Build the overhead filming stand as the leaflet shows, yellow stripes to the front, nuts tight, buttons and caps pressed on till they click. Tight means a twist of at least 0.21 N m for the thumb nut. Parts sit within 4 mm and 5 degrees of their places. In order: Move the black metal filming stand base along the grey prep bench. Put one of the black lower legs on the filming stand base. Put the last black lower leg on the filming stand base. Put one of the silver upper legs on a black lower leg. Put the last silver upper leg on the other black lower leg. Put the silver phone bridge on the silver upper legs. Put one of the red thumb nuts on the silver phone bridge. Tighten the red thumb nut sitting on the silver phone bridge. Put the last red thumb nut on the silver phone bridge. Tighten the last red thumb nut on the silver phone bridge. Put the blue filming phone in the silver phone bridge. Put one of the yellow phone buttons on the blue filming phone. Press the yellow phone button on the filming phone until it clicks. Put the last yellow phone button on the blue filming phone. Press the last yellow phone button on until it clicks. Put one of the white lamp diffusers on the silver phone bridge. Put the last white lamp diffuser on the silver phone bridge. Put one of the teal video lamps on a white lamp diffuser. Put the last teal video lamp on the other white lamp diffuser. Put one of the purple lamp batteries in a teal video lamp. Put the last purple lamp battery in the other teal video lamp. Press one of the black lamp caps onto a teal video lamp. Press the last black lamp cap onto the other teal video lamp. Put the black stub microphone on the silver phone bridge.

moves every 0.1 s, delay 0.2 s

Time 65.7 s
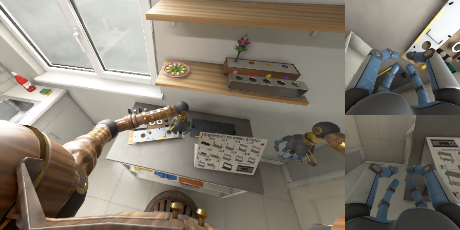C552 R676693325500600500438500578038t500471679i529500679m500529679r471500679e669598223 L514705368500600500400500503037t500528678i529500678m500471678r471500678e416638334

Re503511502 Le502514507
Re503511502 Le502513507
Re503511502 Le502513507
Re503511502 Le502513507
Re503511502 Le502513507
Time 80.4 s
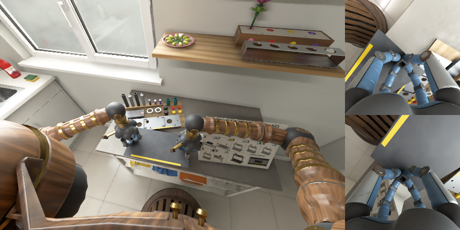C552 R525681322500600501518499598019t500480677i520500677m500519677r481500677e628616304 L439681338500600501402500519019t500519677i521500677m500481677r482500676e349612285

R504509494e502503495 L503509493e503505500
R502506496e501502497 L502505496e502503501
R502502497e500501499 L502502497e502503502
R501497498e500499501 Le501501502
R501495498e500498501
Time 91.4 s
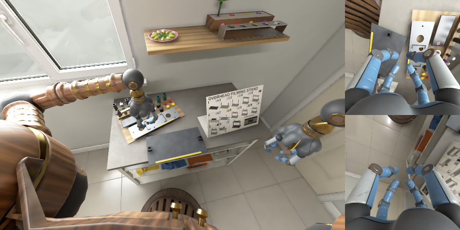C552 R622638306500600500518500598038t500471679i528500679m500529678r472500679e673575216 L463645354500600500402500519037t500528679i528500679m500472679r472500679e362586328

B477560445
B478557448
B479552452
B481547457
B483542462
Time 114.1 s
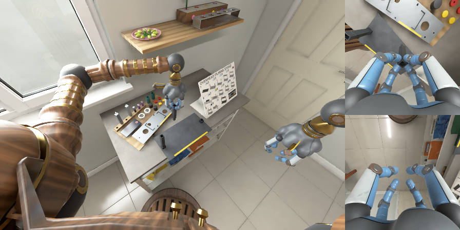C552 R622638306500600500518500598038t500471679i528500679m500529678r472500679e673575215 L507644381500600499435500576014t500517677i517500677m500483677r483500678e405577359

L550498506501503499500
L550497506501503499500
L551497507
L549499507e554496503
L541501506
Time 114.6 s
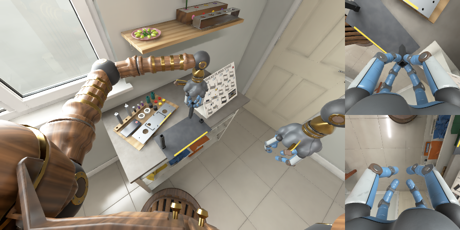C552 R621638306500600500518500598038t500471679i528500679m500529678r472500679e673575215 L536644385500600499440501580014t500517677i517500677m500483677r483500678e433576365

L530504504
L516509502
L505512501
L500511501
L498509500
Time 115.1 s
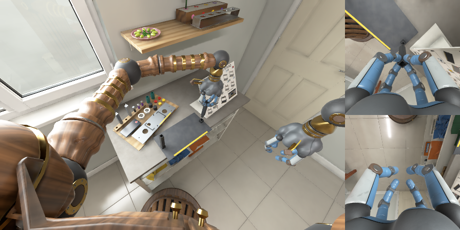C552 R621638306500600500518500598038t500471679i528500679m500529678r472500679e672575216 L556646388500600499441501580014t500517677i517500677m500483677r483500678e454576365

hold
L499500499501500500500
hold
hold
L498499499
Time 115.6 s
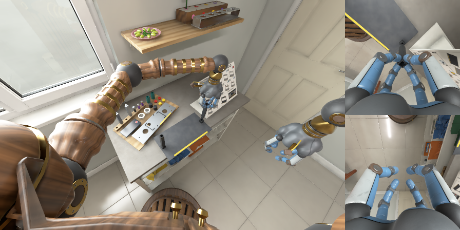C552 R621638306500600500518500598038t500471679i528500679m500529678r472500679e673575215 L556650389500600500440500580014t500517677i517500677m500483677r483500678e454578365

hold
L497499499
L497499499
hold
L498499500
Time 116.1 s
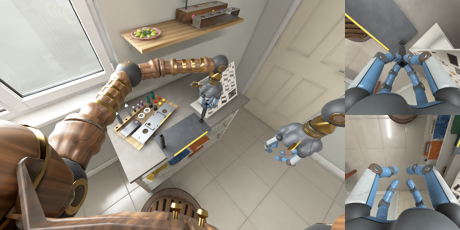C552 R621638306500600500518500598038t500471679i528500679m500529678r472500679e673575215 L556650389500600500440500580014t500517677i517500677m500483677r483500678e454578365

hold
hold
L499500498
L499502498
L499504498
L499505498
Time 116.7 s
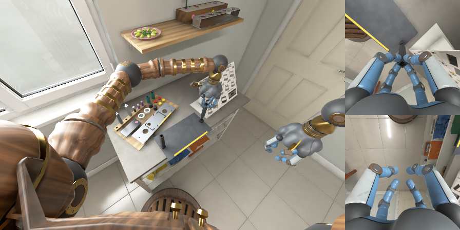C552 R621638306500600500518500598038t500471679i528500679m500529678r472500679e673575215 L556650389500600500440500580014t500517677i517500677m500483677r483500678e453578365

L499505498m500531478r533499476e503501499
L499504499e503500499
L499504499e503502499
L499505498e503504499
L499505499
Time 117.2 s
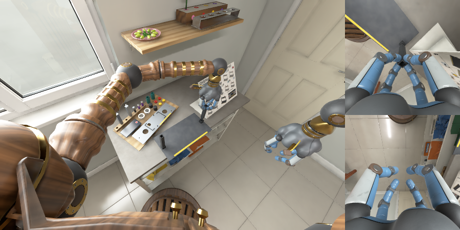C552 R621639306500600500518500598038t500471679i528500679m500529678r472500679e673575215 L556654388500600500440500580014t500517677i517500677m500483677r483500678e454580365

L499504499
L498504499
L498504499
L499505499
L499505499
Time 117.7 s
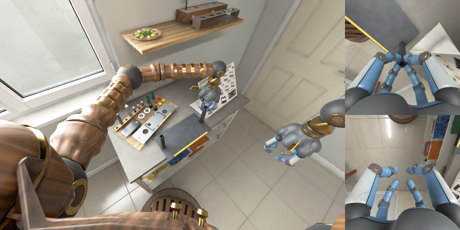C552 R621639306500600500518500598038t500471679i528500679m500529678r472500679e673575215 L556657388500600500440500580014t500517677i517500677m500483677r483500678e454582365

L499504499
L498504499500499500500
L498504499500498500500
L499505499
L499505499500499500500
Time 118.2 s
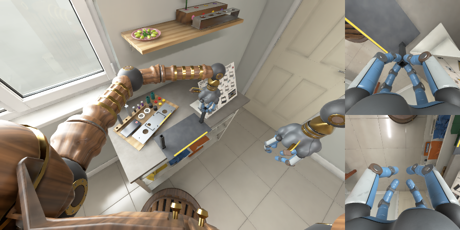C552 R621639306500600500518500598038t500471679i528500679m500529678r472500679e673575215 L556660388500600500440500580014t500517677i517500677m500483677r483500678e454583364

L499504499500499500500
L498504499
L499499499
hold
hold
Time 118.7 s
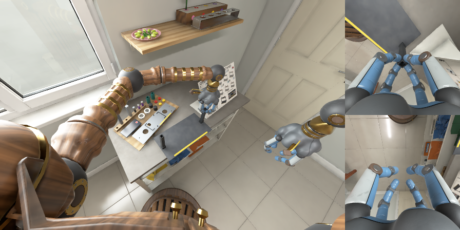C552 R621639306500600500518500598038t500471679i528500679m500529678r472500679e673575216 L556662389500600500438500579014t500517677i517500677m500483677r484500678e455585365

L498499499
hold
hold
Lt500485491i476500485m500523486r524499484
Lt500495497i493500496m500507496r508500496
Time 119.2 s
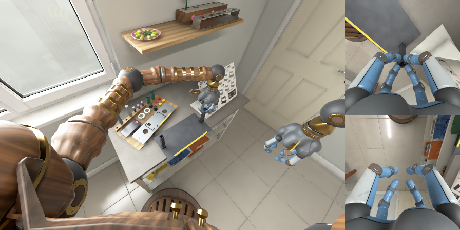C552 R621639306500600500518500598038t500471679i528500679m500529678r472500679e673575215 L556661388500600500438500579015t500517677i517500677m500483677r483500678e454585364

Lt500501500i501500500m500499500r499500500
Lt500501500i501500500m500499500r499500500
Lt500502500i501500500m500499500r499500500
Lt500502499i502500499m500498499r498500499
Lt500505500i505500500m500495500r494500500
Lt500506500i506500500m500493500r492500500
Lt500504501i505500501m500495501r494500501
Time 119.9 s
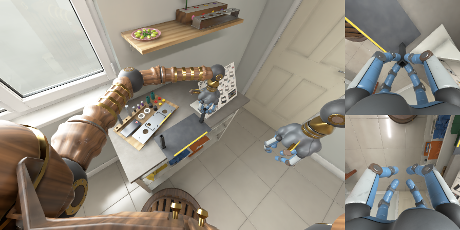C552 R621639306500600500518500598038t500471679i528500679m500529678r472500679e673575215 L556661388500600500438500579023t500521677i521500677m500479677r479500678e454585364

Lt500502501m500497501
L499497499i501500501
L499490499
L498483499
L494479499
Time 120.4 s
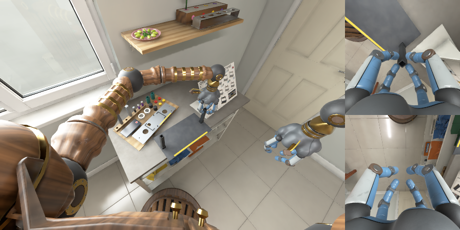C552 R621639306500600500518500598038t500471679i528500679m500529678r472500679e673575215 L556660388500600500438500579032t500526678i526500679m500474679r474500678e454584364

L488479499
L477483499e480493502
L466490499e471494502
L455495499500498500500
L449497498500497500500
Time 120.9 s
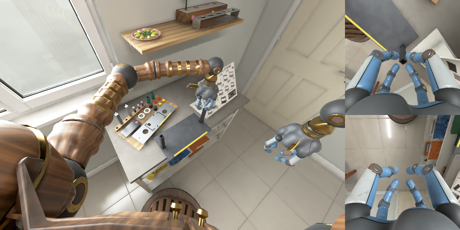C552 R621639306500600500518500598038t500471679i528500679m500529678r472500679e673575215 L547651388500600501438500579032t500526678i526500679m500474679r474500678e444580366

L445499497499497500500e452503495
L445500497499497500500e451503492
L445501497500496501500e453503490
L444502496499496501500e452503487
L444502496499496501500e454503485
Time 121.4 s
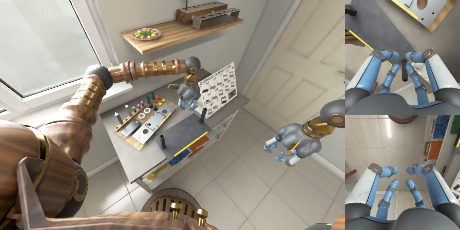C552 R621639306500600500518500598038t500471679i528500679m500529678r472500679e673576215 L519651387501600501433499575032t500526678i526500679m500474679r474500678e417581362

L444501497499495500500e453502482
L444502497499495500500e455501480
L444502497500495501500
L445502498500495501500
L445501499499495500500
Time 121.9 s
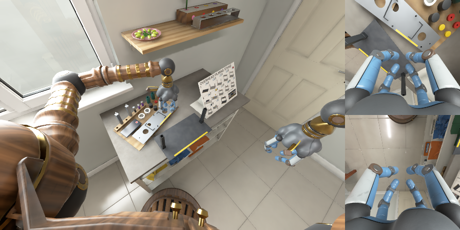C552 R622639306500600500518500598038t500471679i528500679m500529678r472500679e673575215 L489652386501600501427500568032t500526678i526500679m500474679r474500678e390582350

L446501500499496500500e462499473
L447500502500496501500e466496474
L448499505500496501500e470496475
L449498508499496500500e472495475
L449498512500496500500
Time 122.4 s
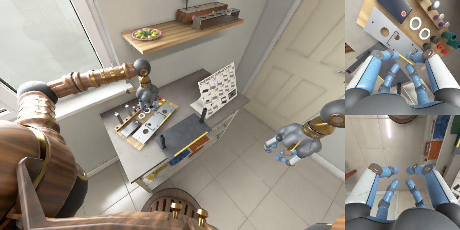C552 R622639306500600500518500598038t500471679i528500679m500529678r472500679e674576215 L460652387501600501422500562032t500526678i526500679m500474679r474500678e369582335

L449497515500497501500
L449497516500498501500
L449497517500498500500e485493483
L452498516
L458500514
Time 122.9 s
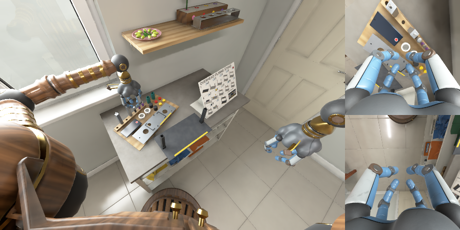C552 R622638306500600500518500598038t500471679i528500679m500529678r472500679e674575215 L432651395501600500419501558032t500526678i526500679m500474679r474500678e357580322

L473503509
L487506504
L496505501
L500503499
hold
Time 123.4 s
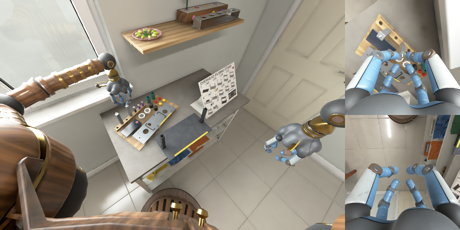C552 R622638306500600500518500598038t500471679i528500679m500529678r472500679e674575216 L419653400501600500418501558032t500526678i526500679m500474679r474500678e354580318

L500500498
hold
hold
hold
hold
L502499499
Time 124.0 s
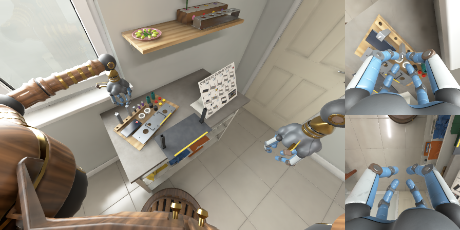C552 R622638306500600500518500598038t500471679i528500679m500529678r472500679e674575216 L419654400501600500418500558032t500526678i526500679m500474679r474500678e354580318

hold
L501499499
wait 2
L500505498
L500511498
L500516499500500501500
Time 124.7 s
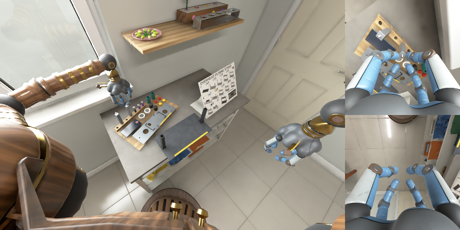C552 R622638306500600500518500598038t500471679i528500679m500529678r472500679e674575216 L420654400501600500418500558032t500526678i526500679m500474679r474500678e354580318

L499518499
L500518499e503507502
L500515499e502505501
L499511499
L499507498
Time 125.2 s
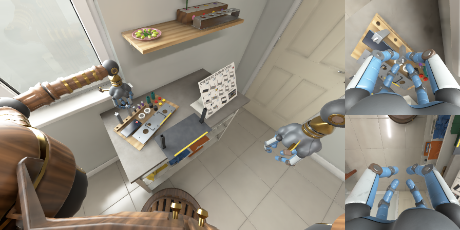C552 R622638306500600500518500598038t500471679i528500679m500529678r472500679e674575215 L420663400500600500418500558032t500526678i526500679m500474679r474500678e355585318

L500503499
hold
L500499499
Lt500498500i497500500m500502500r502500500
Lt500492500i492500500m500508500r507500500
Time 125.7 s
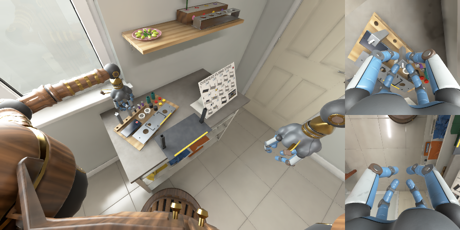C552 R622639306500600500518500598038t500471679i528500679m500529678r472500679e674576216 L420666399500600500418500558032t500526678i526500679m500474679r474500678e355586318

Lt500496500i497500500m500503500r503500500
Lt500493496i488500494m500512494r512500494
Lt500499500i498500500m500502500r502500500
Lt500498501i497500501m500502501r502500501
Lt500493497i489500494m500510495r510500495
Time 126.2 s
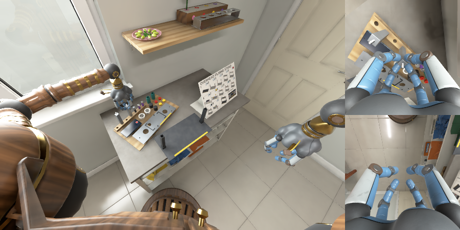C552 R622639306500600500518500598038t500471679i528500679m500529678r472500679e674575216 L420666399500600500418500558018t500519677i518500677m500481677r481500677e355586318

Lt500482488i473500481m500526482r526500482
Lt500476482i465500472m500535472r535500473
L500496499t500477484i466500474m500534474
L500492499
L500488499
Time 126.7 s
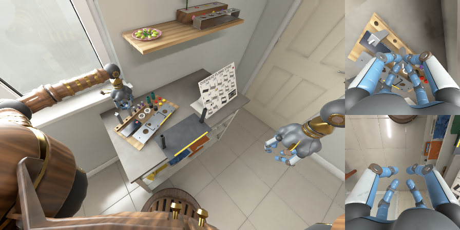C552 R622639306500600500518500598038t500471679i528500679m500529678r472500679e674575215 L420666399500600500418500558014t500517676i516500676m500483676r483500676e355586318

L500486499t500477484
L500485499
L500486499
L499491499
hold
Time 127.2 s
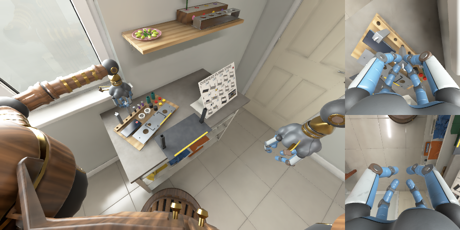C552 R622639306500600500518500598038t500471679i528500679m500529678r472500679e674576216 L420660399500600500418500558014t500517676i516500676m500483676r483500676e355584318

hold
hold
L506496493
L512491487
L519486481500501500500e500493502
L525483475500502500500e500490503
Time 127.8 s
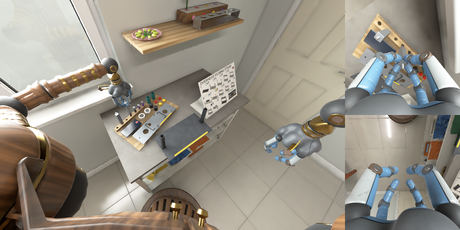C552 R622639306500600500518500598038t500471679i528500679m500529678r472500679e674575215 L421658398500600500418500558014t500517676i516500676m500483676r483500676e354583318

L531481470500504500500
L534479467499505500500
L535477466499506500500
L534477466499507499500
L534477466499507499500e509491513
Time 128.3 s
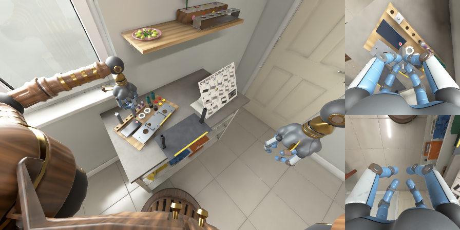C552 R622639306500600500518500598038t500471679i528500679m500529678r472500679e674575216 L437647383499600501422499563014t500517676i516500676m500483676r483500676e355578320

L535477466499507499500e511488516
L535478466499507500500e515488520
L535478466499507500500e516490521
L535477466499507499500e519489522
L535477466499507499500
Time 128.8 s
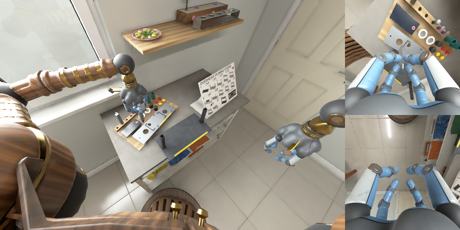C552 R622639306500600500518500598038t500471679i528500679m500529678r472500679e674576216 L456636365499600501431499572014t500517676i516500676m500483676r483500676e361572328

L535477465499506499500
L535477465499505499500
L535477466499503500500e532484529
L534479468499502500500e535482528
L527486474e528487521
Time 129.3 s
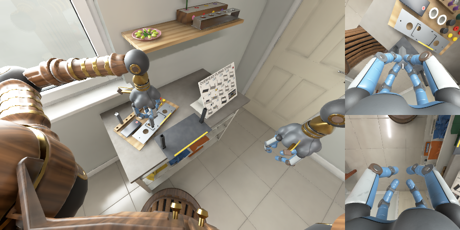C552 R622639306500600500518500598038t500471679i528500679m500529678r472500679e674575216 L473624348500600501439499579014t500517676i516500676m500483676r483500676e370566339

L518495481
L510504489
L504509495
L500511498
L499508499
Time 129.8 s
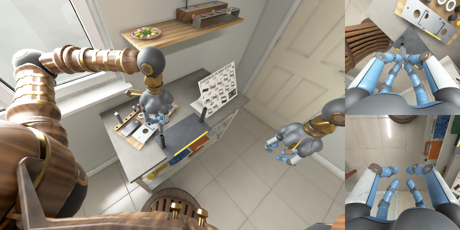C552 R622637306500600500519500598038t500471679i528500679m500529678r472500679e673575216 L486618337499600501440499580014t500517676i516500676m500483676r483500676e384559349

L499504499
hold
hold
hold
hold
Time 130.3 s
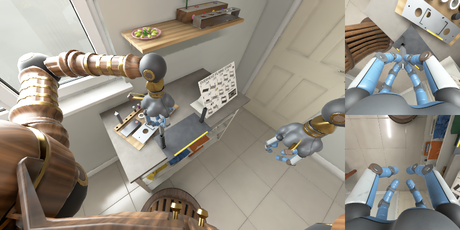C552 R622638306500600500518500598038t500471679i528500679m500529678r472500679e673575216 L487622336500600500440500580014t500517676i516500676m500483676r483500676e384562349

L498500499
L497500499
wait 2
L499499499
hold
L499501499
L499503499500501500500
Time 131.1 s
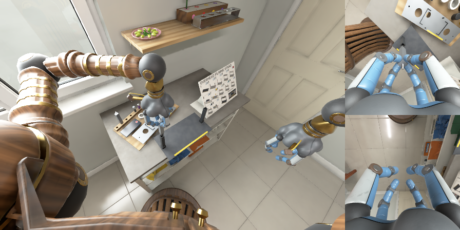C552 R622638306500600500518500598038t500471679i528500679m500529678r472500679e673575216 L486622336500600500440500580014t500517676i516500676m500483676r483500676e384562349

L499504499
L499505499
L498505499
L498505499
L498505499
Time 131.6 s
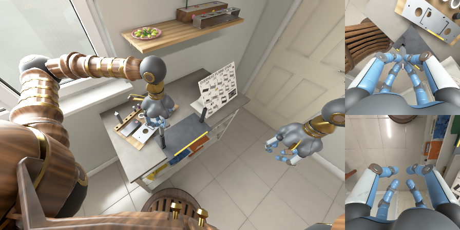C552 R622638306500600500518500598038t500471679i528500679m500529678r472500679e673575216 L486624336500600500441500581014t500517676i516500676m500483676r483500676e384564349

L499505499
L499505499
L499505499
L499505499
L499499499
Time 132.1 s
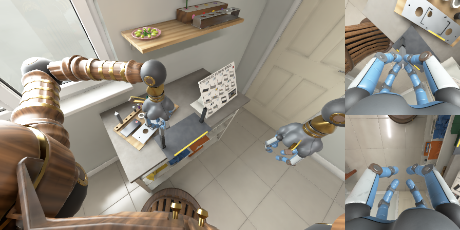C552 R622638306500600500518500598038t500471679i528500679m500529678r472500679e673575216 L486627336500600500441500581014t500517676i516500676m500483676r483500676e384566349

L498499500
hold
hold
hold
hold
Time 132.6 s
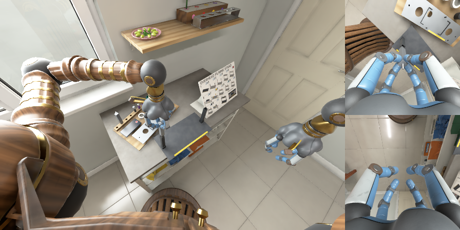C552 R622638306500600500518500598038t500471679i528500679m500529678r472500679e673575216 L486627336500600500441500581014t500517676i516500676m500483676r483500676e383566349

hold
L499498499
L499497499
hold
L498499499501501500500
hold
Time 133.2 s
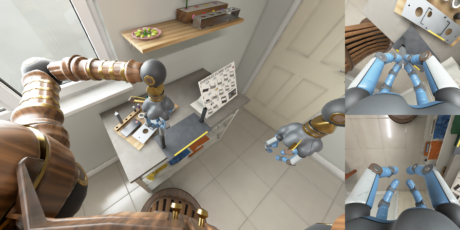C552 R622638306500600500518500598038t500471679i528500679m500529678r472500679e673575216 L486627336500600500441500581014t500517676i516500676m500483676r483500676e384565349

L498499499501500500500
L499501499
L499504499
L499505499
L498505499
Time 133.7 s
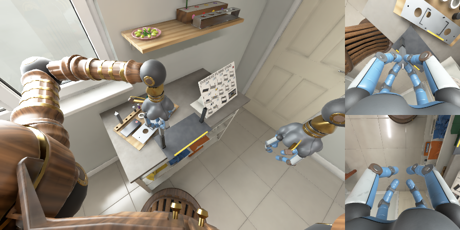C552 R622638306500600500518500598038t500471679i528500679m500529678r472500679e673575216 L486627336500600501441499581014t500517676i516500676m500483676r483500676e384566349

L498499499
hold
hold
L499500499
hold
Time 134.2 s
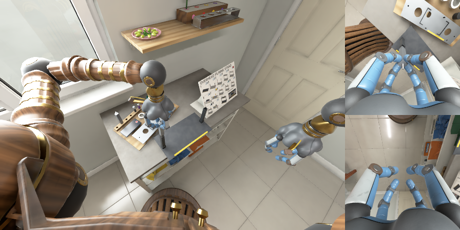C552 R622638306500600500518500598038t500471679i528500679m500529678r472500679e673575216 L486627336500600501441499581014t500517676i516500676m500483676r483500676e384566349

hold
hold
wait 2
L499498499
L499497499
L499498499501500501500
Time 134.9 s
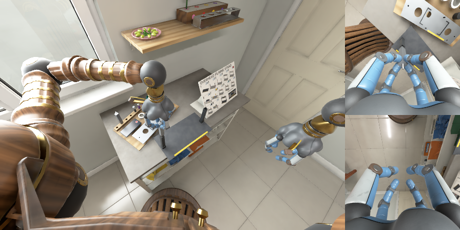C552 R622638306500600500518500598038t500471679i528500679m500529678r472500679e673575216 L486627336500600501441499581014t500517676i516500676m500483676r483500676e384566349

hold
hold
L498501499
L498503499
L499504499
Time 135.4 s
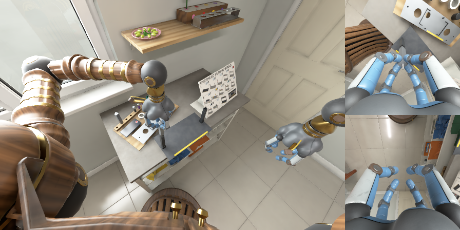C552 R622638306500600500518500598038t500471679i528500679m500529678r472500679e673575216 L486627336499600502441497581014t500517676i516500676m500483676r483500676e384565349

L499505499
L499505499m499533476r534499474
L499504499
L499504499
L498505499
